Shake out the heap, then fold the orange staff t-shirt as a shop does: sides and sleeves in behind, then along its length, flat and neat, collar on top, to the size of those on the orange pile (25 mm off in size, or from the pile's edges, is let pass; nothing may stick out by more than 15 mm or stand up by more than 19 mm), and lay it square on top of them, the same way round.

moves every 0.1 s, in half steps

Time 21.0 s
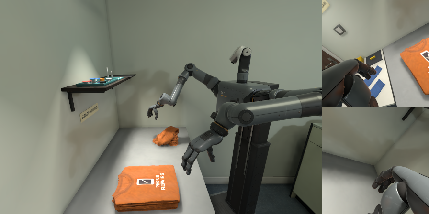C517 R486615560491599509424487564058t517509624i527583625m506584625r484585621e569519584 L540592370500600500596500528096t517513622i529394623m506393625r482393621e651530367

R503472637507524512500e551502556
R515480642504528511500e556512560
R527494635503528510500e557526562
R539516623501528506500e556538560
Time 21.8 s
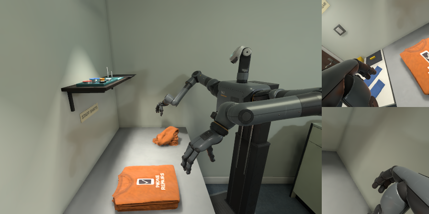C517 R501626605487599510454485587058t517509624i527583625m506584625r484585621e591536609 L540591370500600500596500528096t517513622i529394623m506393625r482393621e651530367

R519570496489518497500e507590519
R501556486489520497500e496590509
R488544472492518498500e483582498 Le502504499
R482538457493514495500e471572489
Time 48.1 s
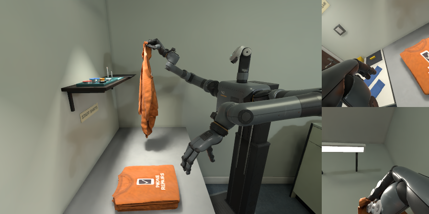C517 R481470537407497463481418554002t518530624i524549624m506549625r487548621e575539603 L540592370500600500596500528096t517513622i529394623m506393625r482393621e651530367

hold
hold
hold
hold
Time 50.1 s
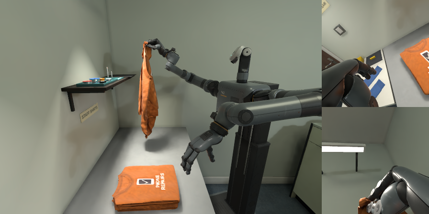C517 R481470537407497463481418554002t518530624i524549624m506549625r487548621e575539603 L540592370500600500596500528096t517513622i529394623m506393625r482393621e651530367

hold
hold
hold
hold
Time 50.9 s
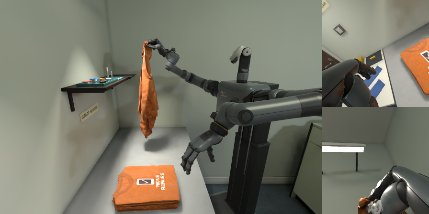C517 R481470537407497463481418554002t518530624i524549624m506549625r487548621e575539603 L540592370500600500596500528096t517513622i529394623m506393625r482393621e651530367

hold
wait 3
L500498507504498500500
L496496516510496501500
L491496528515494503500
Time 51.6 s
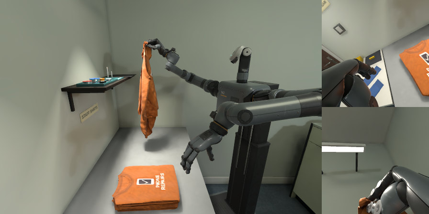C517 R481470537407497463481418554002t518530624i524549624m506549625r487548621e575539603 L540591372500600504596499529096t517513622i529394623m506393625r482393621e650531367

L488494539523492503500
L486490547531488501500
L484486556537486500500
L481480567542484501500
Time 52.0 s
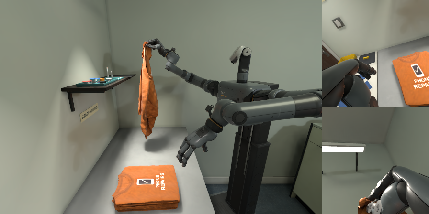C517 R481470537407497463481418554002t518530624i524549624m506549625r487548621e575539603 L536589383498597525593493536096t517513622i529394623m506393625r482393621e648532366

L480474574548480500500
L478468582555478496500e480500498
L478460586560476493500e478498499
L477452587565474488500e474500499
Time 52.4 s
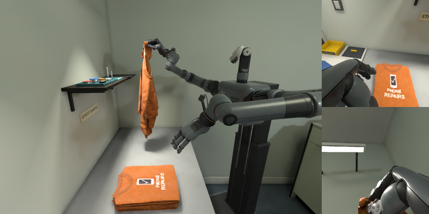C517 R481470537407497463481418554002t518530624i524549624m506549625r487548621e575539603 L531581402493579560586474544096t517513622i529394623m506393625r482393621e643532365

L476446590569474483500e471504498
L475436588573472479500e469504499
L475430584576472472500e469504499
L475424581579472466500e466502501
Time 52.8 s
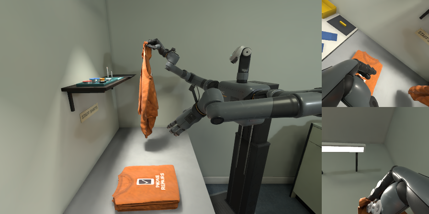C517 R481470537407497463481418554002t518530624i524549624m506549625r487548621e575539603 L526566423486538591569438536096t517513622i529394623m506393625r482393621e637533365

L474424575582472457500e463500503
L473422569582472450500e464498505
L471424561583474443500e464498505
L469426555584478438500e462500506
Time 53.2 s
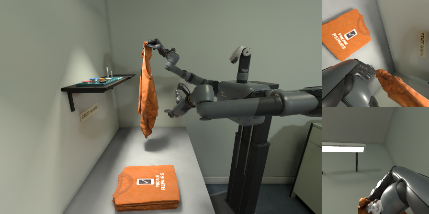C517 R481470537407497463481418554002t518530624i524549624m506549625r487548621e575539603 L519548438471487595534406497096t517513622i529394623m506393625r482393621e628532366

L467432547584480430500e461496509
L466440541580484423500e460494511
L465446539579488417500e457494513
L464456537579492413500e458492515
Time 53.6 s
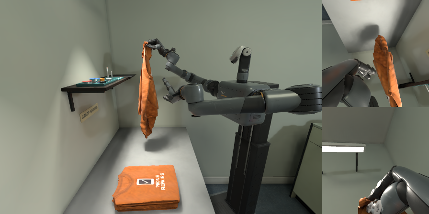C517 R481470537407497463481418554002t518530624i524549624m506549625r487548621e575539603 L510533447442460571485420442096t517513622i529394623m506393625r482393621e619531369

L464466537577496409500e459490517
L464478537575498406500e460490519
L465486536574502404500e461488520
L468494537571506403500e462488522
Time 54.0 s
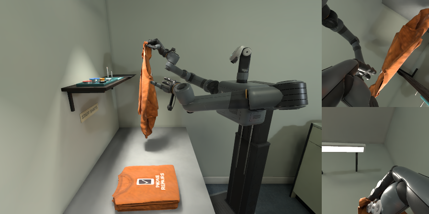C517 R481470537407497463481418554002t518530624i524549624m506549625r487548621e575539603 L501528455417477551450489414096t517513622i529394623m506393625r482393621e610528373

L471500538569508404500e463486524
L472506539567510404500e466486524
L477514541563510406500e467484526
L479518540563510408500e469484527
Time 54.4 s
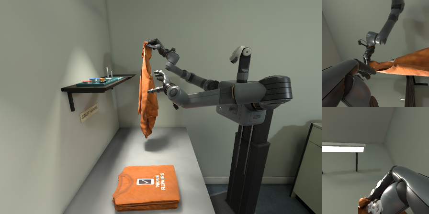C517 R481470537407497463481418554002t518530624i524549624m506549625r487548621e575539603 L495531463417514555466565432096t517513622i529394623m506393625r482393621e602525379

L482520541564512410500e470484529
L484522537561510414500e473482529
L486524536558510416500e475482528
L489526532555508420500e478484526
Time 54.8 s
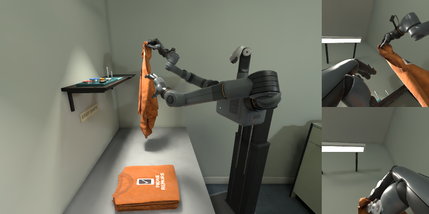C517 R481470537407497463481418554002t518530624i524549624m506549625r487548621e575539603 L492537473440533573518594472096t517513622i529394623m506393625r482393621e596521385

L489528529554506425500e479482528
L492530526551504429500e482482529
L492528523549502433500e484482528
L493532520546500436500e486484527
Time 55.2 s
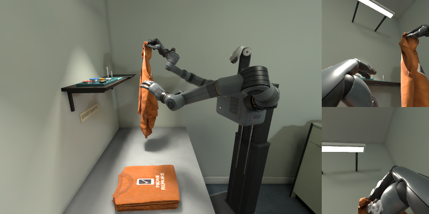C517 R481470537407497463481418554002t518530624i524549624m506549625r487548621e575539603 L490543479461528588566575505096t517513622i529394623m506393625r482393621e592518391

L495530519541498444500e486484527
L497530515537498448500e489484525
L498528513535496452500e490486522
L498528508532496459500e491488521
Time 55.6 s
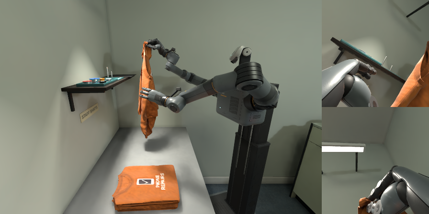C517 R481470537407497463481418554002t518530624i524549624m506549625r487548621e575539603 L490549483469514594590537524096t517513622i529394623m506393625r482393621e589515396

L498524508528496465500e493488520
L499522505524494470500e494492517
L500518504520496475500e495492512
L502514503516496479500e496494509
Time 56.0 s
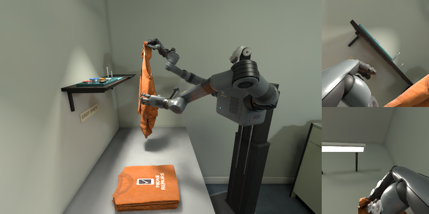C517 R481470538407497463481418554003t518530624i524549624m506549625r487548621e575539603 L489554485468503595594510532096t517513622i529394623m506393625r482393621e587513400

L501512502510496485500e498494508
L501508502506498490500e500496507
L500504500504500495500e499498503
L500500500
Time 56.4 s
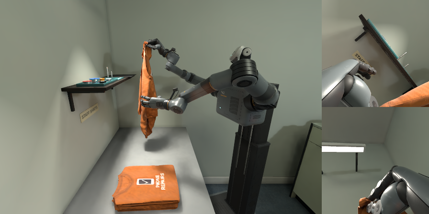C517 R481470537407497463481418554002t518530624i524549624m506549625r487548621e575539603 L489556485467500594594500533096t517513622i529394623m506393625r482393621e587513401

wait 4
L502498499
hold
hold
L495502507500502500500t500498501i500502501m500502500r500502500
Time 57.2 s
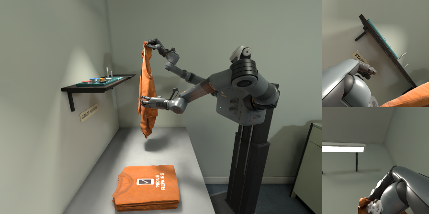C517 R481470537407497463481418554002t518530624i524549624m506549625r487548621e575539603 L489555485467500594594500533096t517513622i529394623m506393625r482393621e587513401

L490504515500506500500t500493502i499507501m500508500r501508500
L484508523500510500500t500489501i499511501m500512500r501512500
R500500500 L480512530500512500500t500489501i499511500m500512500r501512500
L479510531500512500500t500488500i499512500m500512500r501512500
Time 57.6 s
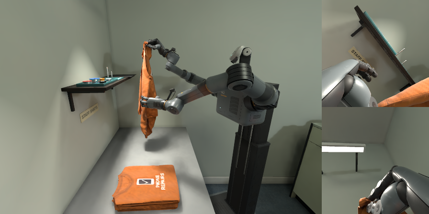C517 R481470537407497463481418554002t518530624i524549624m506549625r487548621e575539603 L486557490473500596596500527081t517502624i528405625m506404625r483405621e583517403

L480508533500512500500t500497500i500501500m500501500r501506500
L482506533500512500500t500492501i500505501m500503500r501506500
L487506533500512500500t500498500i500502500m500502500r500502500
L490504534500512500500t500496500m500505500r500503500
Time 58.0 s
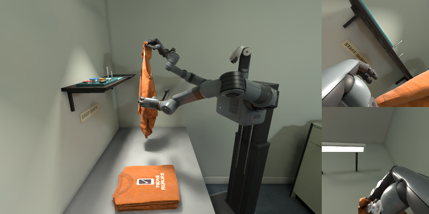C517 R481470537407497463481418554002t518530624i524549624m506549625r487548621e575539603 L482559497483500598598500517068t517494624i527411625m506409625r484413621e578525405

L490500534500508500500i500502499m500504500
L492500535500504500500t500497500i500502500m500502500r500501500
L494500538t500486499i499508500m500504499
L495498540t500499500i500502500m500501500e489492537
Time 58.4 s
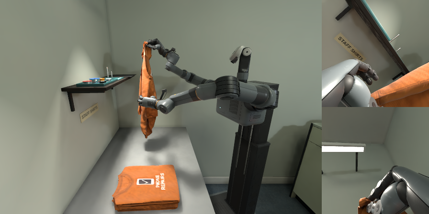C517 R481470537407497463481418554002t518530624i524549624m506549625r487548621e575539603 L480559505487500599599500513059t517490624i527415625m506413624r484414621e575528410

L496498537i500499500e488490539
L497500534
L499500531
L500500523
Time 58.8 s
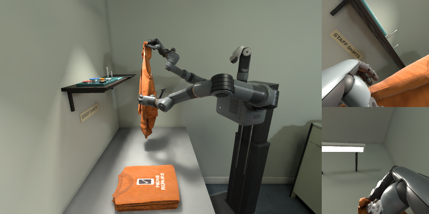C517 R481470538407497463481418554002t518530624i524549624m506549625r487548621e575539603 L479559513487500599599500513061t517491624i527414625m506414625r484414621e573527417

L500498516
L500498507
hold
hold
hold
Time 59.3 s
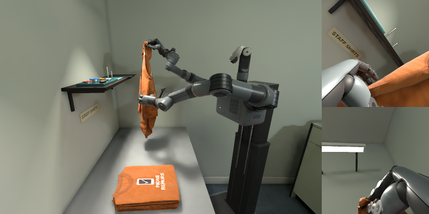C517 R481470537407497463481418554003t518530624i524549624m506549625r487548621e575539603 L479559515487500599599500513061t517492624i527414625m506414625r484414621e572527419

L501498502t500499500i500502500m500502500r500502500
L500498504t500496500i500505500m500505500r500505500
L500500507
L501500506i500505500m500505500r500505500
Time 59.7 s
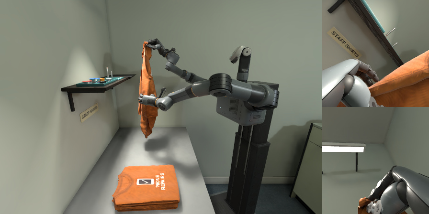C517 R481470537407497463481418554003t518530624i524549624m506549625r487548621e575539603 L479559516487500599599500513054t517489624i527419625m506418625r484418621e572527420

Lt500497500i500505500m500505500r500505500
Lt500497500i500505500m500505500r500505500
Lt500496500i500505500m500505500r500505500
Lt500496500i500505500m500505500r500505500
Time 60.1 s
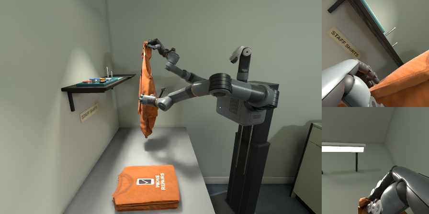C517 R481470537407497463481418554003t518530624i524549624m506549625r487548621e575539603 L479559517487500599599500513044t517485624i526425625m506424625r485424621e572527420

Lt499496500i500505500m500505500r500505500
Lt499495500i499505500m500505500r500505500
Lt500495500i499505500m500505500r500505500
Lt500495500i499505500m500505500r500505500
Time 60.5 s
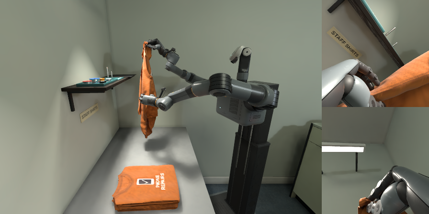C517 R481470538407497463481418554003t518530624i524549624m506549625r487548621e575539603 L479559517487500599599500513033t517480624i526431625m506430625r485430621e572527420

Lt500495500i499506500m500505500r500505500
Lt500494500i499506500m500505500r500505500
Lt500494500i499506500m500505500r500505500
Lt500494500i499506500m500505500r500505500
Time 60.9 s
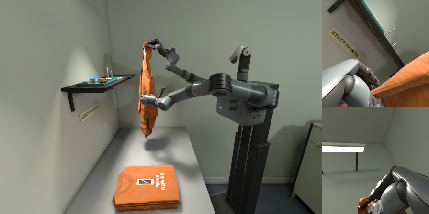C517 R481470537407497463481418554003t518530624i524549624m506549625r487548621e575539603 L479559517487500599599500513020t517473624i525438625m506437625r486436621e572527420

Lt500494500i499506500m500505500r500505500
Lt500494500i499506500m500505500r500505500
Lt500494500i499506500m500505500r500505500
Lt500494500i499507500m500505500r500505500
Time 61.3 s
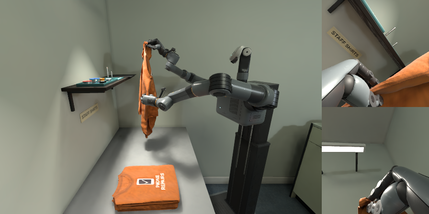C517 R481470537407497463481418554003t518530624i524549624m506549625r487548621e575539603 L479559517487500599599500513006t517467624i524445625m506443625r486442621e572527420

Lt500494500i499507500m500505500r500506500
Lt500493500i499507499m500506500r501506500
Lt500493499m500506499r501506500
Lt500494499m500506499r501506500
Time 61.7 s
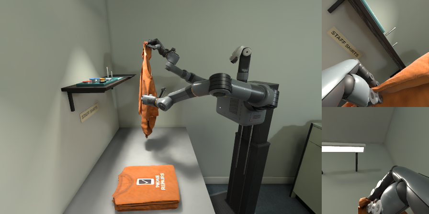C517 R481470537407497463481418554003t518530624i524549624m506549625r487548621e575539603 L479559517487500599599500513000t517464625i524448625m506447626r487449621e572527420

Lt501488496i499507497m500504498
Lt502477492i499512495m500506497
Lt504467486i499518492m500509495
Lt504466485i499518492
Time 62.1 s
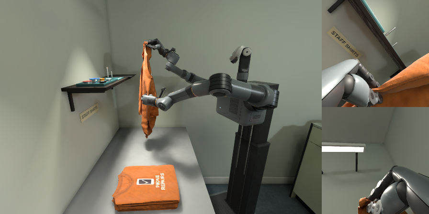C517 R481470537407497463481418554003t518530624i524549624m506549625r487548621e575539603 L479559517487500599599500513000t517463625i524448625m506448625r487453621e572527420

hold
hold
hold
hold
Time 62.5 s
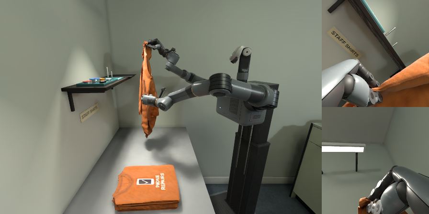C517 R481470537407497463481418554003t518530624i524549624m506549625r487548621e575539603 L479559517487500599599500513000t517463625i524448625m506448625r487453621e572527420

hold
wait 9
R503500505 L502498496494504494500
R504502511500502500500 L503494494489510488500
R504502514 L505490493488512486500
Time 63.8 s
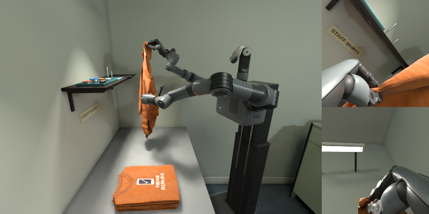C517 R481470539407497464482418555002t518530624i524549624m506549625r487548621e577538604 L480558516491506599599495509000t517463625i524448625m506448625r487453621e573525419

R504504514501500497500 L506490490489510485500
R503506517502500496500 L503486489489508485500
R503506517502502496500 L504484491488508486500
R502506520501502495500e507510505 L502480492488510486500
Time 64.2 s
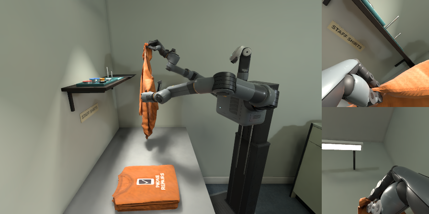C517 R482472543407500464480418554002t518530624i524549624m506549625r487548621e582536606 L481556514499515599599484503000t516463625i524448625m506448625r487453621e574525415

R502506520e501524506 L501480490488508486500
R500508521501500495500e504524507 L500482488486506487500
R501508522501502495500e504522507 L498478489486506487500
R504508523501502495500e504522507 L501476490485506486500
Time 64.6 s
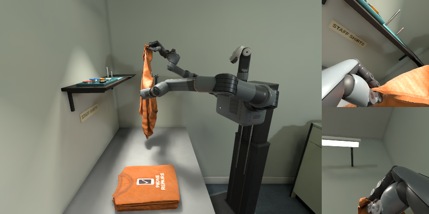C517 R482474547406504465477418553003t518530624i524549624m506549625r487548621e583541607 L481552511506525597597474501000t516463625i524448625m506448625r487453621e575526412

R505508525503502494500 L501474490485506486500
R503510529503502494500 L498470489486506487500
R502510531503502494500 L497468488485504490500
R500512537502502492500 L496460489484502505500
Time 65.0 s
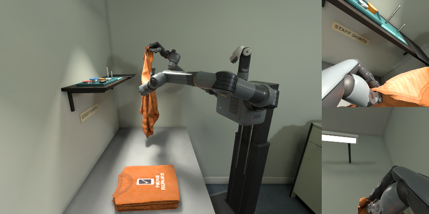C517 R482476554406510466473419551002t518530624i524549624m506549625r487548621e583547609 L480546509511535593594467501000t516463625i524448625m506448625r487453621e575524415

R502512540502502492500 L495454487484502521500
R504514544502502492500 L495448484485502530500
R504516546504502491500 L494442482486502531500
R504516546505502493500 L493438483485502530500
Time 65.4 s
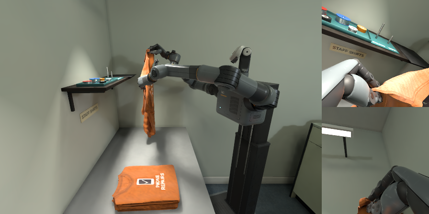C517 R483480564407517467468420550002t518530624i524549624m506549625r487548621e585553610 L479535505504548588599488502000t516463625i524448625m506448625r487453621e577518414

R501518546503502494500 L491436484485500530500
R500520544502502492500 L491436484487500529500
R501520541504502491500 L492436486486500531500
R501520534504502491500 L494436485486500531500
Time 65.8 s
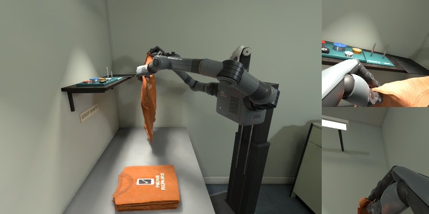C517 R483485574408523469463420548002t518530624i524548624m506549625r487548621e588558611 L476521502492557582599511502000t516463625i524448625m506448625r487453621e580513415

R502518527504504491500e517504506 L497438488485500530500e517470506
R502518520502504492500e517500506 L497442488485498530500
R503520512502502492500e511504503 L501446490488498530500
R500520504502500492500e505504501 L504450491488498530500
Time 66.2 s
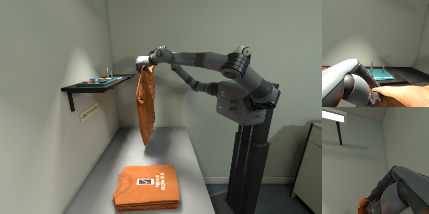C517 R483490578409530471459422548002t518530624i524548624m506549624r487548621e592560612 L475509499477562575594533501000t516463625i524448625m506448625r487453621e584506415

R500518500504502491500e505502501 L502452492485498530500
R499520498504502491500e505500501 L502454492485496530500
R500520500503502494500e508500502 L504452491486496531500m500510495e527466510
R500520500501500495500 L505456493485496530500e522478506
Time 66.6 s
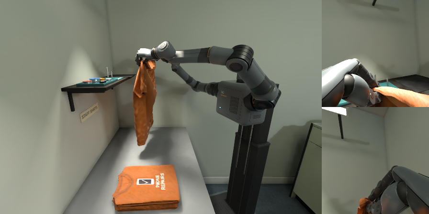C517 R483495578411535473456423547002t518530624i524548624m506549624r487548621e593560612 L475499497461564567584554498000t516463625i524448625m506448625r487453621e589499417

R502520499503500494500 L506456494485496530500e511492496
R502520499503502494500 L506458494487496529500
R499520498501502495500 L504460495487498529500
R498520497501500495500 L503460494486496531500
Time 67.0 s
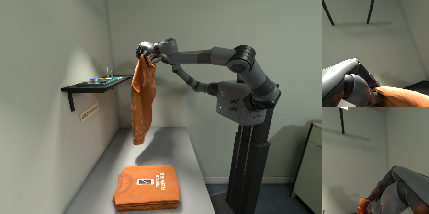C517 R483499578412540474453425546002t518530624i524548624m506549624r487548621e594561613 L476490496446560558571570493000t516463624i524448625m506448626r487453621e590500414

R499524498 L504460495486496531500
R501524502501500497500 L507460496486496531500
R503522501501500497500 L508460498485496530500
R503522501 L508462498485494530500
